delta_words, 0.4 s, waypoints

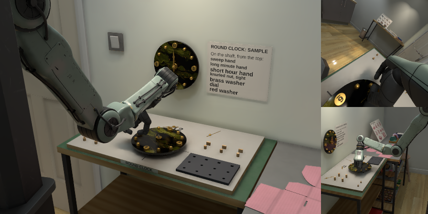R -111 603 1205, 0 100 0, -94 0 33, 8, tips 22 37 128, 23 76 131, 8 53 89, -13 49 79. Base. Camera 1517, -1 38 93, 100 2 0

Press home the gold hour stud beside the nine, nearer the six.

R down 10 away 1 tipaway 0t500500500i500500500m500500499r500500499 B500500500
